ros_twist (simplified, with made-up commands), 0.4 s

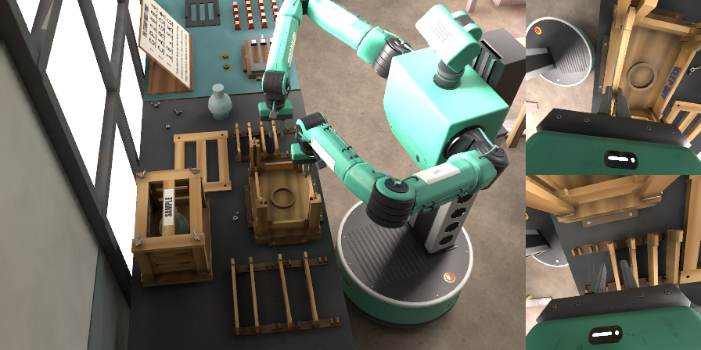R 489 -266 91, 3 13 -99, 96 -26 -1, 28. L 479 -16 147, 0 0 -100, 96 -27 0, 8. Base. Camera 980 956 1472, -21 -60 -77, -93 36 -2

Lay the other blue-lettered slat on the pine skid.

right_twist: {linear: {x: 0.001, y: 0.001, z: -0.063}, angular: {x: 0.00, y: 0.00, z: 0.00}}
right_gripper: {position: 0.028}
left_twist: {linear: {x: 0.001, y: 0.001, z: -0.136}, angular: {x: 0.00, y: 0.00, z: 0.00}}
left_gripper: {position: 0.000}
cmd_vel: {linear: {x: 0.000, y: 0.000}, angular: {z: 0.000}}
